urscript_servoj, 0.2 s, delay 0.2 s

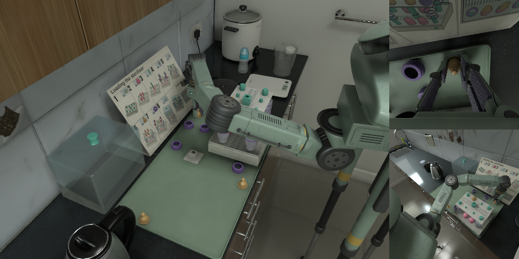R joints -11 107 95 81 73 88 -47, 732 -294 887, 0 0 -100, -38 -93 0, 25. Torso joints 616. Base. Camera 461 786 1701, 20 -75 -64, -97 -24 -2
servoj([-0.1900, 1.8678, 1.6600, 1.4150, 1.2656, 1.5296, -0.8176])
rq_move(202)
set_torso([0.616])
set_base([0.000, 0.000, 0.0000])

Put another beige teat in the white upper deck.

rq_move(224)
set_base([0.000, 0.000, 0.0001])
